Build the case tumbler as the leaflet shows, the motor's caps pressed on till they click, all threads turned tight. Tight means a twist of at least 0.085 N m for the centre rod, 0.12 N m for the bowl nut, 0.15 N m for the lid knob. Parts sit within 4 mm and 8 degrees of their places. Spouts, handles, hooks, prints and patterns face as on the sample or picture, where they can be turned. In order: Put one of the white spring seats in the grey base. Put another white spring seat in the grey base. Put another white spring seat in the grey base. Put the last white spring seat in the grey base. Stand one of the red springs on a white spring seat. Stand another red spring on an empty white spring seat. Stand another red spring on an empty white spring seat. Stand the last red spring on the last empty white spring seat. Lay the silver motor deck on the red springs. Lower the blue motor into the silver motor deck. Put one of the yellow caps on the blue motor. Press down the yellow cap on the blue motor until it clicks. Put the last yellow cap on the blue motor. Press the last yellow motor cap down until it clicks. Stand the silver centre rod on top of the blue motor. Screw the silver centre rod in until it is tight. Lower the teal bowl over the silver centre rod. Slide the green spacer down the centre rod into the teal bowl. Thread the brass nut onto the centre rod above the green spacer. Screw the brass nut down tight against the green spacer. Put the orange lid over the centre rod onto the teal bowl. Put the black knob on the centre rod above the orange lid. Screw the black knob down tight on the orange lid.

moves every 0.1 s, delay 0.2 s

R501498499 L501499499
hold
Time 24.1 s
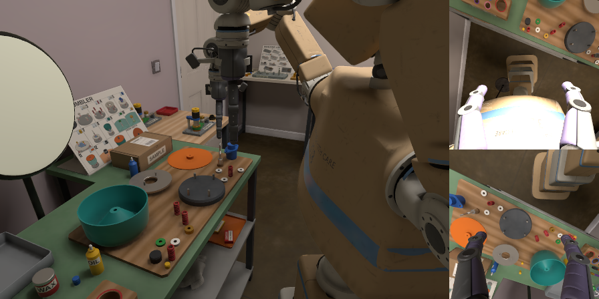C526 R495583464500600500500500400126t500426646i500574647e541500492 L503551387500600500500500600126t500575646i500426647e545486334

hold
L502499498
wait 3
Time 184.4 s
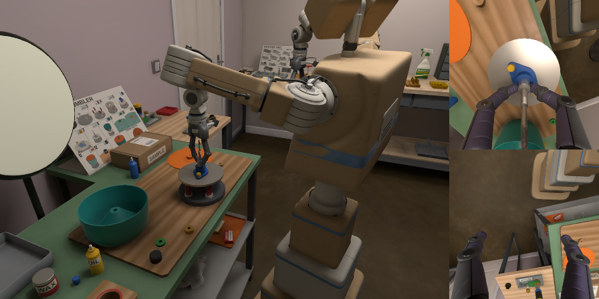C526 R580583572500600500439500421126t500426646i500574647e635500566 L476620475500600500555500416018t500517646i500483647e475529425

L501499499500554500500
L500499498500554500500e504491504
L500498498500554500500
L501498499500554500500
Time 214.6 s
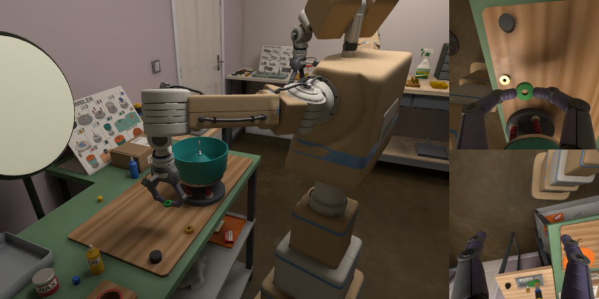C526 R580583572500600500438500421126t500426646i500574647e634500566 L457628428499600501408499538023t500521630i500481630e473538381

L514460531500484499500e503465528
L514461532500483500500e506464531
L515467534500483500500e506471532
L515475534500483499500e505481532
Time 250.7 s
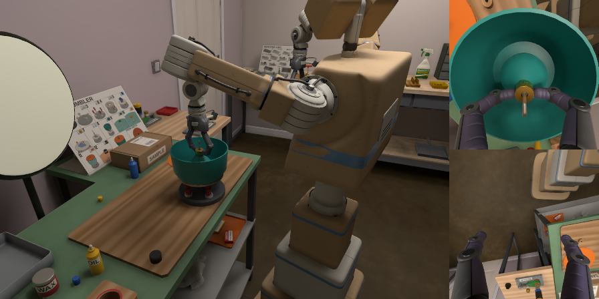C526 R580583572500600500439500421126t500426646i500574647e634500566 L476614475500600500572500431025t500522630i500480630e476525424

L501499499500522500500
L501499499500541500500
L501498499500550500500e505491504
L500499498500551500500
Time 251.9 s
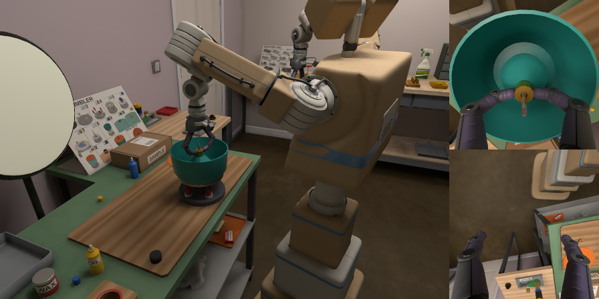C526 R580583572500600500439500421126t500426646i500574647e635499566 L476614475500600500413500451025t500521630i500479631e479519426

L501499498500552500500e500501501
L500499498500551500500
L500499498500552500500e500500501
L500498498500551500500e499502501
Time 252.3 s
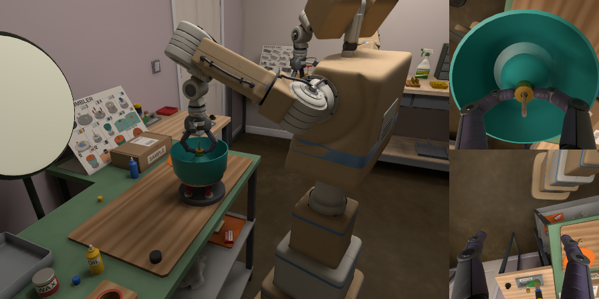C526 R580583572500600500439500421126t500426646i500574647e635500566 L476614475500600500404500527025t500521630i500479631e480518426

L500499498500552500500
L500499498501551500500e499503500
L500499498501551500500
L500499498500551500500e499502501
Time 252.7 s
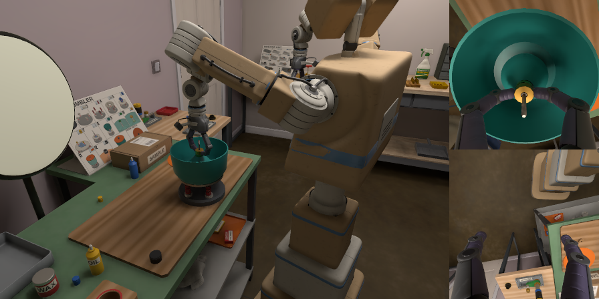C526 R580583572500600500439500421126t500426646i500574647e634499566 L476614475500600500450500586025t500521630i500480631e479519426

L500499498500551500500
L500499499500552500500e500502502
L500499499500551500500
L500499498500547500500
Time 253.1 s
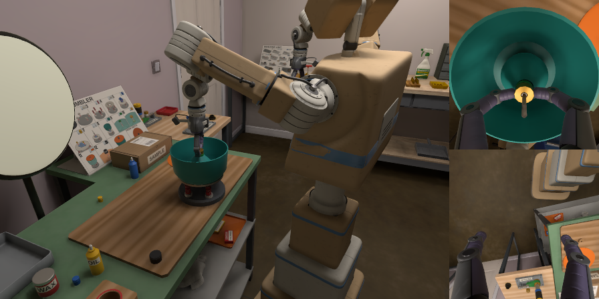C526 R580583572500600500439500421126t500426646i500574647e634499566 L476614475500600500525500597025t500521630i500480631e479519426

L500498498501530500500
hold
L500499499500502500500
hold
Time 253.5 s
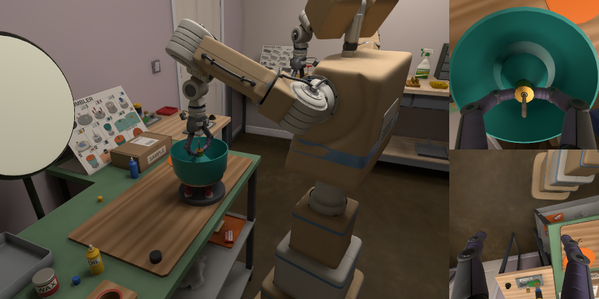C526 R580583572500600500439500421126t500426646i500574647e634499566 L476614475500600500565500576025t500521630i500480631e480517426

hold
Lt500495497i500507497
Lt500491495i500514494
Lt500486492i500521489
L501499498500502500500i500522488
L501498498500508500500t500486492e497505500
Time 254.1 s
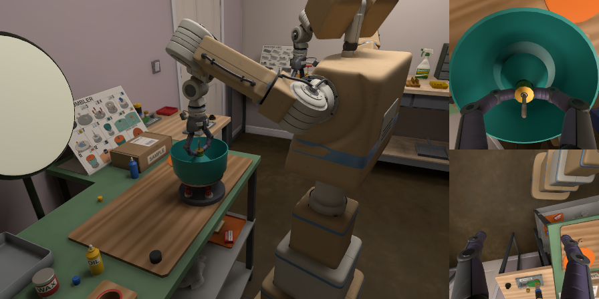C526 R580583572500600500439500421126t500426646i500574647e634499566 L476614475500600500565500576024t500521630i500480630e480518426

L501498498500515500500
L500499499500518500500e498504500
L501498498500517500500
L501498498500511500500
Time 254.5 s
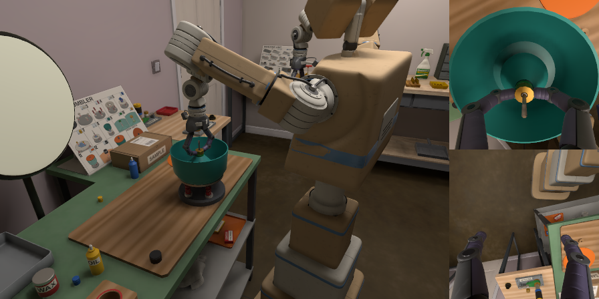C526 R580583572500600500439500421126t500426646i500574647e634499566 L476614475500600500576500565023t500521630i500481631e479519426

hold
hold
hold
hold
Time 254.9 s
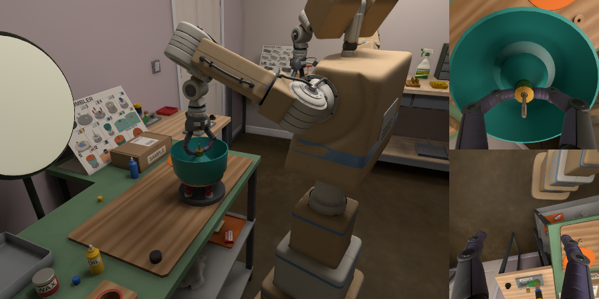C526 R580583572500600500439500421126t500426646i500574647e634499566 L476614475500600500583500555023t500521630i500480631e479519426

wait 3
L501498499501509500500
L501498499501516500500
L501498498500519500500
L500498499500518500500
L500498500500512500500
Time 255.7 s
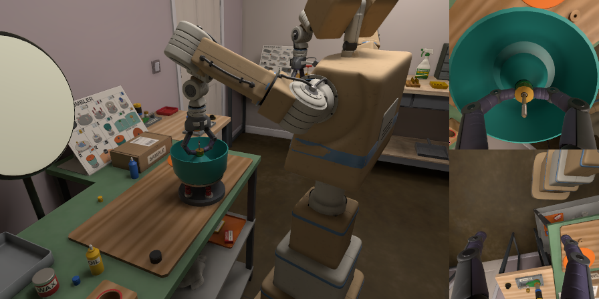C526 R580583572500600500439500421126t500426646i500574647e635499566 L476614475500600500590500543024t500521630i500480631e480518426

hold
hold
Lt500489494i500517492
Lt500496498i500506498
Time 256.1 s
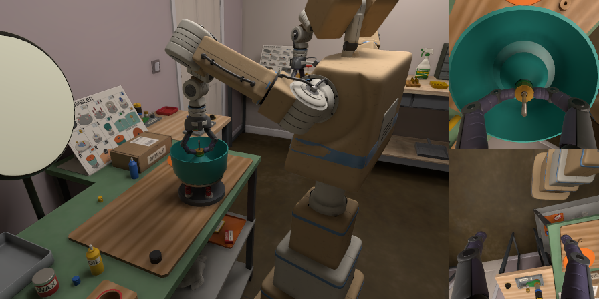C526 R580583572500600500439500421126t500426646i500574647e634499566 L476614475500600500596500529023t500520630i500481631e480518426

Lt500501500i500499500
Lt500503500i500497500
Lt500505500i500495500
Lt500506500i500494500
Lt500504500
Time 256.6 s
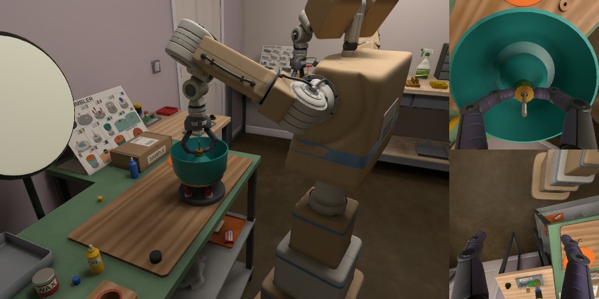C526 R580583572500600500439500421126t500426646i500574647e634499566 L476614475500600500596500530029t500524630i500478631e480518426

Lt500501500i500498500
hold
hold
L501492498
L500484498t500503500i500497499
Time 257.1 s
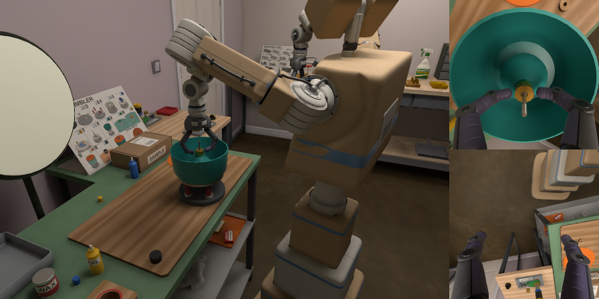C526 R580583572500600500439500421126t500426646i500574647e634499566 L476614475500600500596500529037t500527630i500474631e480518426

L500476499
L498469501501499500500
L489470505503496501500i500499500
L479477511505491502500
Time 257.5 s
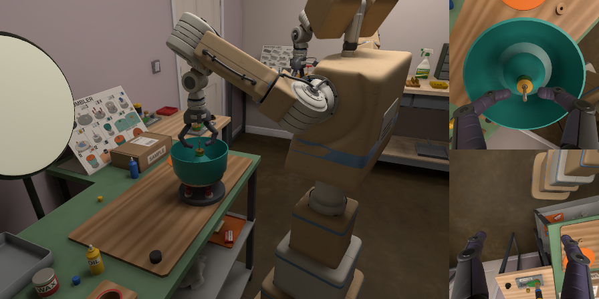C526 R580583572500600500439500421126t500426646i500574647e634499566 L475604475500600501595500530042t500529630i500471630e482512424

L471491516507487503500
L468504518508486504500
L466510519508485505500
L466511520508485505500
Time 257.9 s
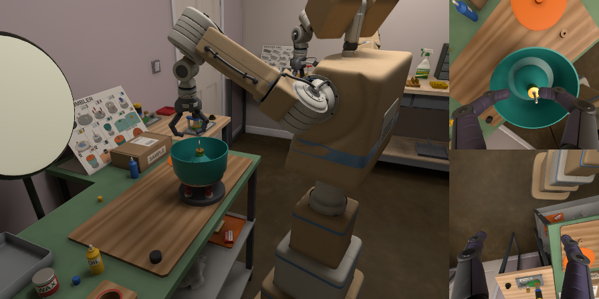C526 R580583572500600500439500421126t500426646i500574647e634499566 L464600482495599509589500546042t500530630i500471630e482513424

L467511520508485506500
L468513519508485506500e495523513
L471521517507487506500e495528515
L474530515506489506500
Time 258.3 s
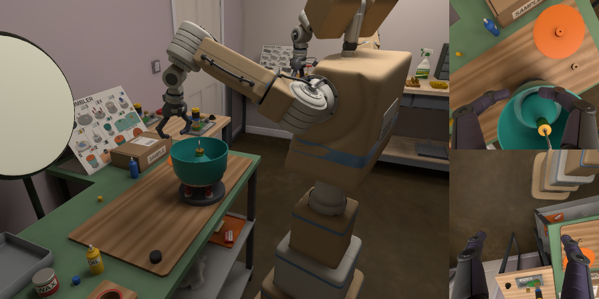C526 R580583572500600500439500421126t500426646i500574647e635499566 L449605492485597518576500565042t500530630i500471630e480521430

L479531512505491505500
L485526509504493504500
L491519505502495503500
L495511502502497502500
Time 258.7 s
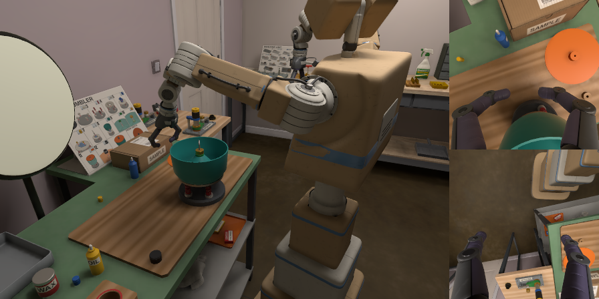C526 R580583572500600500439500421126t500426646i500574647e635500566 L439618498476595522566500575042t500530630i500471630e479533435

L498505500
hold
L501499498500500501500
L501499498
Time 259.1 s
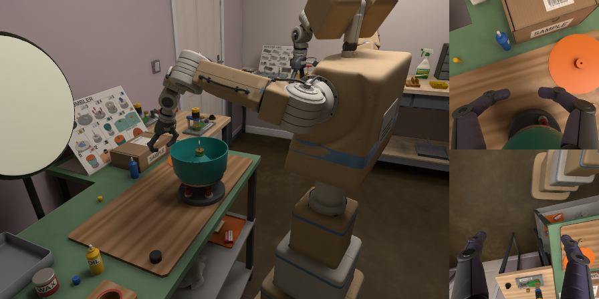C526 R580583572500600500439500421126t500426646i500574647e635500566 L437621499474594522564500577042t500530630i500471630e479535437

hold
hold
hold
B501497500
B504487500
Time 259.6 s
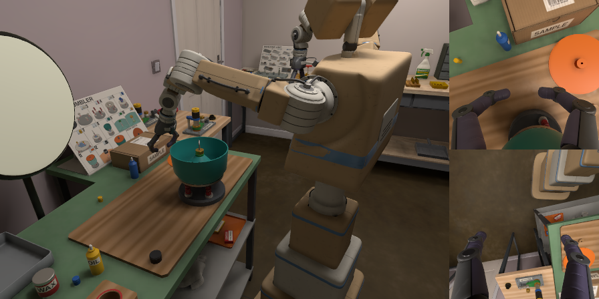C526 R580583572500600500439500421126t500426646i500574647e635500566 L437621499473594522564500577042t500530630i500471630e479535437

B507474500
B510461499
B513451499
B515446499
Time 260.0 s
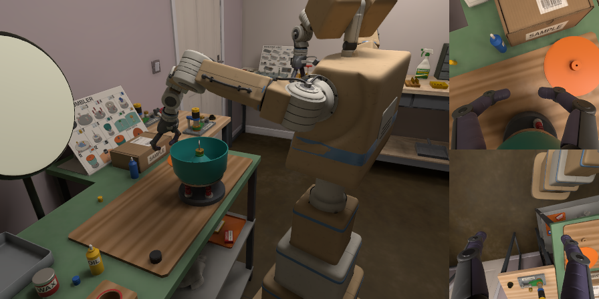C526 R584583581501600500438500421126t500426646i500574647e639500576 L441622508474594523564500577042t500530630i500471630e483535447

B516443499
B515444499
B514450499
B511459499
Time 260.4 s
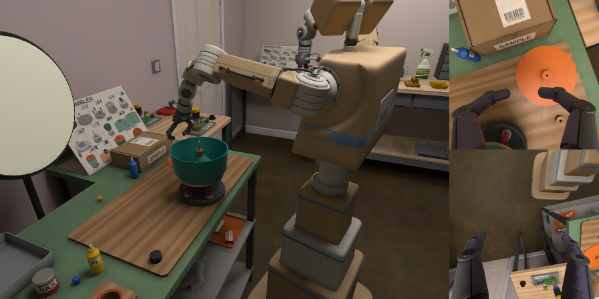C526 R595583606500600500438500421126t500426646i500574647e649500599 L451621533474594522565500576042t500530630i500471630e493535470

B508469499
B504484500
hold
hold
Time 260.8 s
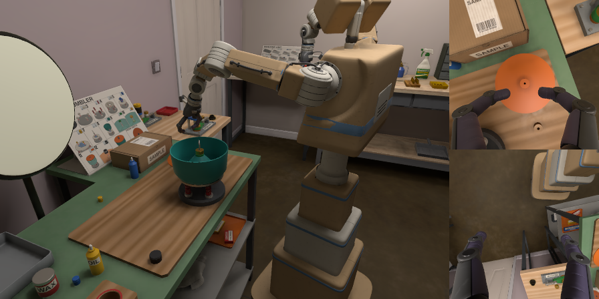C526 R601583619500600499438500421126t500426646i500574647e654499612 L457621547473594522565501576042t500530630i500471630e498535483

hold
hold
hold
hold
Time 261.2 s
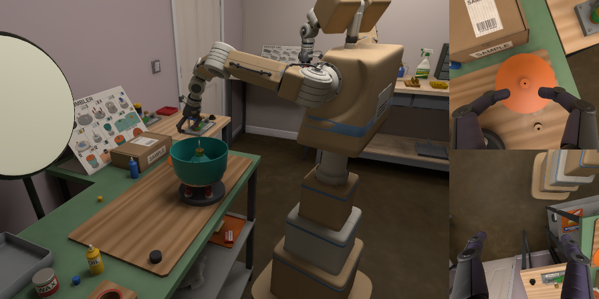C526 R600583618500600500438500421126t500426646i500574647e655500612 L456621546474594522565500576042t500530630i500471630e498535483

hold
hold
hold
hold
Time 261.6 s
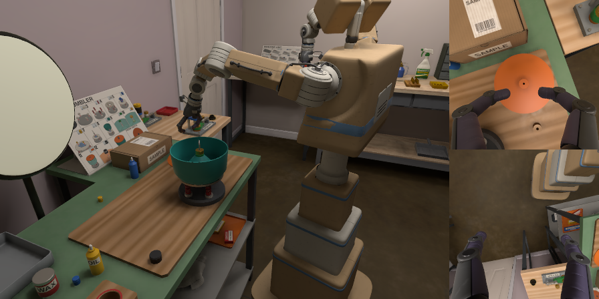C526 R600583618500600500438500421126t500426646i500574647e655500612 L457621546474594522565500576042t500530630i500471630e498535483

L501507498
L501518498
L500533498
L499544498e501537508
